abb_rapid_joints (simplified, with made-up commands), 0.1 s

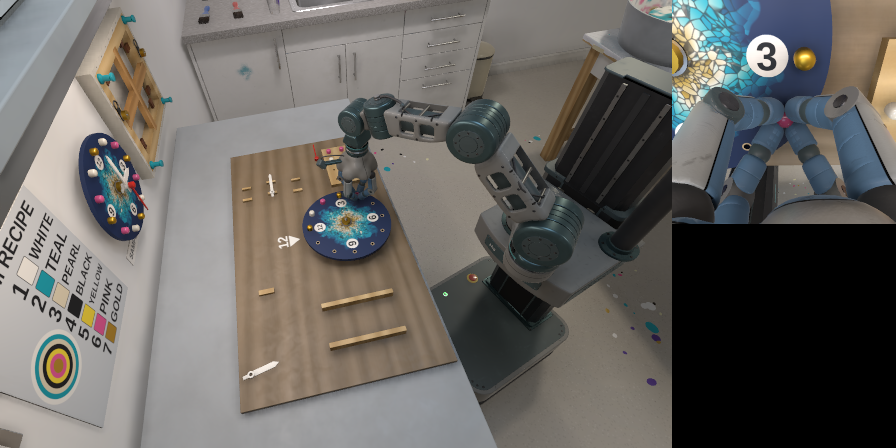R joints -33 98 40 70 0 69 88, 402 -343 62, 1 -1 -100, -89 -45 0, 10, tips 0 -13 156, 15 0 157, 0 15 157, -14 0 156. Torso joints 548. Base. Camera 786 300 839, -27 -57 -77, -87 49 -6
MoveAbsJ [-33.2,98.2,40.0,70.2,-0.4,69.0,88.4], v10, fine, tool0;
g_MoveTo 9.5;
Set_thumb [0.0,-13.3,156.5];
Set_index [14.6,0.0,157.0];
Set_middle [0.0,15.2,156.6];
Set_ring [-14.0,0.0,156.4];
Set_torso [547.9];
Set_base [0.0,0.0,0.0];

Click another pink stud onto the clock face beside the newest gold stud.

MoveAbsJ [-33.1,97.8,41.4,70.6,-0.5,68.1,88.6], v80, fine, tool0;
g_MoveTo 0.0;
Set_thumb [0.0,-9.3,155.5];
Set_index [7.6,0.0,155.0];
Set_middle [0.0,10.3,154.6];
Set_ring [-8.0,0.0,154.4];
Set_torso [546.4];
